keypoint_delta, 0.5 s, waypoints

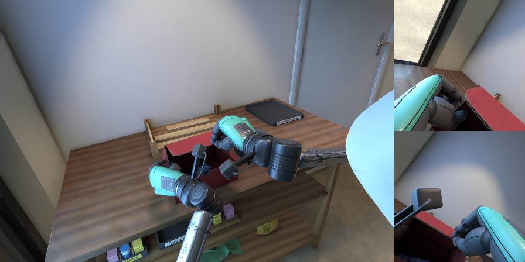R 23 310 504, -36 70 62, -28 -72 64, 0, tips 15 42 124, 22 50 126, 4 50 125, -12 51 121, -27 49 109. L -130 388 522, -8 33 94, 99 15 3, 6, tips 15 -34 124, 21 -55 126, 4 -55 124, -12 -55 121, -27 -52 109. Base. Camera 507, -5 48 88, 100 10 0

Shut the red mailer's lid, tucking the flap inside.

R500500500t501506498i499495498m500498499r500500500l500500500 L509489460529515494492507499t500507500i500488499m500489501r500490500l500486500 B500500500
